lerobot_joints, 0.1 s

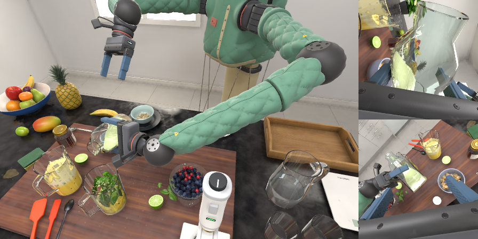R joints 96 5 -84 84 -116 67 -110, 872 311 404, 55 39 -74, 31 -92 -25, 110. L joints 100 59 -121 78 21 44 -44, 959 427 270, 51 -85 -13, -26 -30 92, 83. Torso joints 791. Camera 967 926 718, -36 -64 -67, -86 51 -2
{"right_j1.pos": 96.2, "right_j2.pos": 5.3, "right_j3.pos": -84.1, "right_j4.pos": 83.5, "right_j5.pos": -115.8, "right_j6.pos": 66.6, "right_j7.pos": -109.8, "right_grip.pos": 100, "left_j1.pos": 100.1, "left_j2.pos": 58.9, "left_j3.pos": -120.7, "left_j4.pos": 77.8, "left_j5.pos": 21.0, "left_j6.pos": 43.5, "left_j7.pos": -44.2, "left_grip.pos": 75, "t1.pos": 791.5}

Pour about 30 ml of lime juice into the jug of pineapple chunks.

{"right_j1.pos": 96.2, "right_j2.pos": 5.2, "right_j3.pos": -84.1, "right_j4.pos": 83.5, "right_j5.pos": -115.8, "right_j6.pos": 66.6, "right_j7.pos": -109.8, "right_grip.pos": 100, "left_j1.pos": 101.7, "left_j2.pos": 59.7, "left_j3.pos": -120.8, "left_j4.pos": 79.7, "left_j5.pos": 16.8, "left_j6.pos": 40.2, "left_j7.pos": -48.3, "left_grip.pos": 66, "t1.pos": 791.5}
